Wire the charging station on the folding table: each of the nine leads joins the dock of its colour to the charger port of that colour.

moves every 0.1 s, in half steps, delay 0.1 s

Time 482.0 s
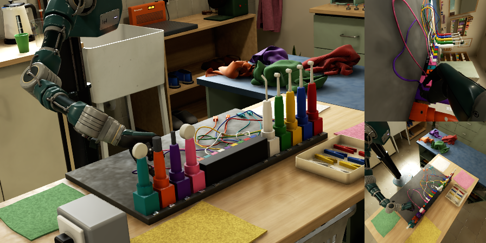C519 R468655606544574449580493559003t512532625i516555625m506545562r490543556l478542550e380605678

hold
hold
Rt502510497i502490496
hold
R500498502
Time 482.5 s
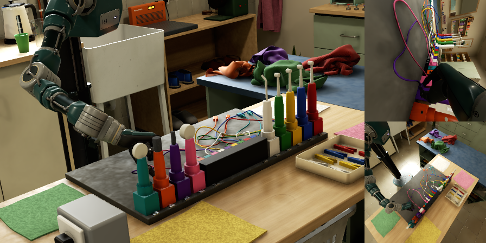C519 R468655606544574449580493559003t511532625i516554625m506545562r490543556l478542550e380605678

hold
hold
hold
R482504505504502504500
R468512509510504510500
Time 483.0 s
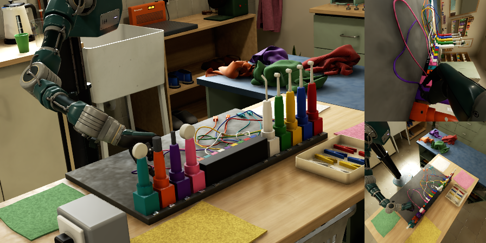C519 R468655606544574449580493559003t510531625i517553624m506545562r490543556l478542550e380605678

R457520512511504513500
R459522512509504512500
R468526511506502508500
R480524509504502504500t502508499i501493498
R490518508t501503499i500498499
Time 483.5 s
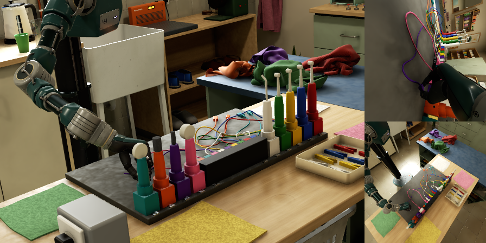C519 R459661608535581454582496556003t510531625i517553624m506545562r490543556l478542550e376604678

Rt500499500i500501500e502498498
Ri500502500
Rt501499500i500502500
Rt501498500i500503500
Rt502495500i499508501m500500502r500499501l500499501
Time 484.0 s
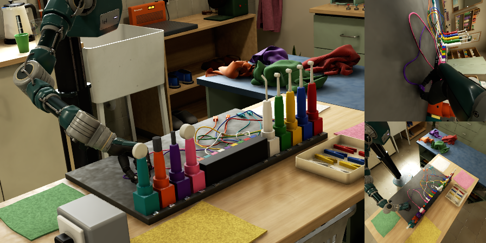C519 R458663608535582454583496556006t509529625i517555624m506545562r490543556l478542550e375604678

Rt503496500i498512501r500499502l501497503
Rt504500500i498513501m500500505r500498506l500499504
Ri498510501m500499508r500499504l500499503
R498498504t503503500i499502501r500499507l501500506
R487498511t504503499i500498500m500501504r500499505
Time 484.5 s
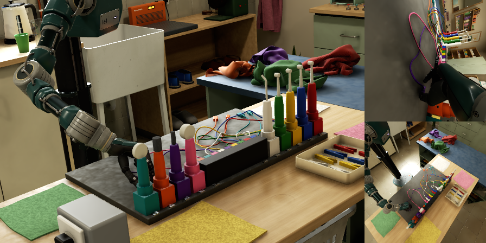C519 R458663608535582454583496556016t512525625i515569625m506544569r490541561l478540555e375604678

R477500517i500496500m500500502r500499504
R479500515t504502500m500500502
Rt504501500m500499503r500500501
R498500504m500500502
hold
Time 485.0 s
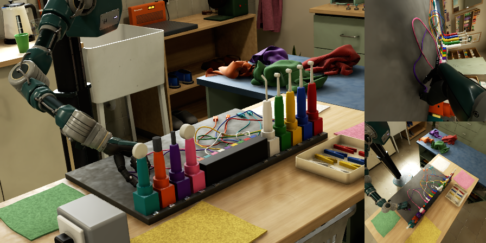C519 R455663611535582454583496556011t514529624i515566626m507544574r490540566l479540559e372604679

Rt504499501
Rt505499501
hold
hold
R500500500504496502500
R500498498510492506500t506499501
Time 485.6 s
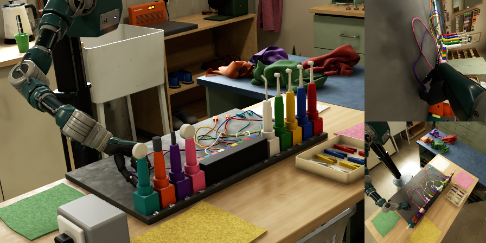C519 R455663611535582454583496556011t514529624i515566626m507544574r490540566l479540559e371604679

R500496496514488511500
R502496494517486515500t505498500
R502496492519484517500
R502494490521482519500t502497500
R504492492519484517500
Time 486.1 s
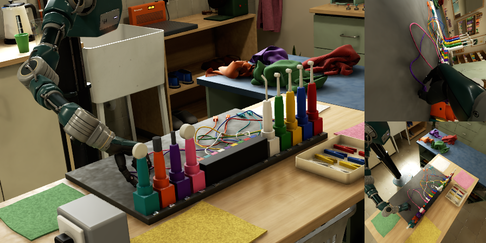C519 R455662609531589467577497564010t518530624i515566626m507544574r490540566l479540559e382600674

R504492492515486515500t499495501
R502492494511488513500t498498501
R502490500508492510500t496500500
R500490506504496506500
hold
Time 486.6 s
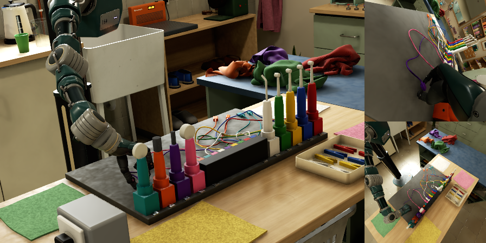C519 R456662607523596482570496572013t517527625i515566626m507544574r490540566l479540559e406590669

R496494510
hold
hold
hold
hold
R497498512
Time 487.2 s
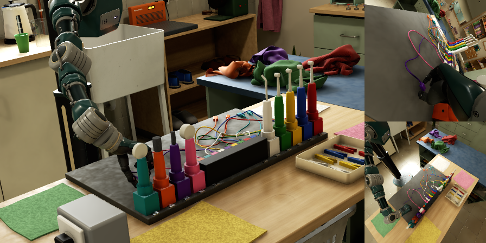C519 R456661607522596483569497572012t515528624i515566626m507544574r490540566l479540559e407589668

R495498516t500503500i501496500
Rt500505500i501493500
hold
R500496508t500505500i501493500
Rt500504500i501494500
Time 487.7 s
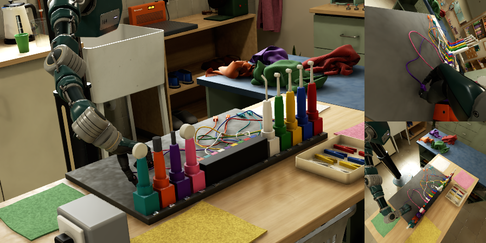C519 R455661608522596483569497572005t515532624i516560626m507544574r490540566l479540559e403592669

Rt499500500
Rt500508497i501491496m500500499r500500499
Rt502517494i503483493m500500497r500500497l500500498
Rt503525491i503479490
Rt503523491m500500497r500500497l500500497
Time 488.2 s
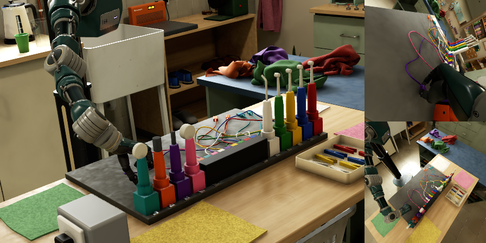C519 R456661608522596483569497572001t515534624i518556626m507544572r490540564l479540558e403592669

Rt503523491i501478490m500500497r500500497
Rt505521492m500500497r500500497l501501498
Rt507520492i499477489m500500497r500500497l501501498
Rt509521492m500500497r500500497l500501498
hold
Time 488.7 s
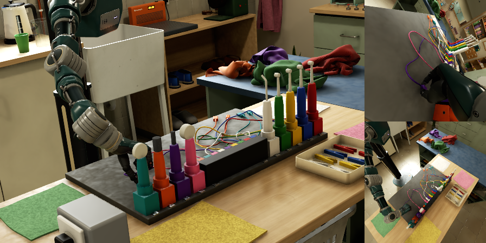C519 R456661608522596483569497572000t513535624i517556626m507544568r490540560l479541554e403592669

Ri503478490m500500497r500501497l500500498
hold
Rm500500497l500501498
hold
Rt503522491m500501498r499501499
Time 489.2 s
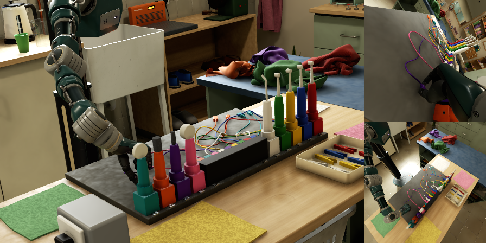C519 R456661608522596483569497572001t517534624i516556626m507544564r490541557l478541552e403592669

R504484508498500498500
R509472512496500496500
R515470513488504491500
R517478513481506485500
R520488511475508479500t502522491r500501500
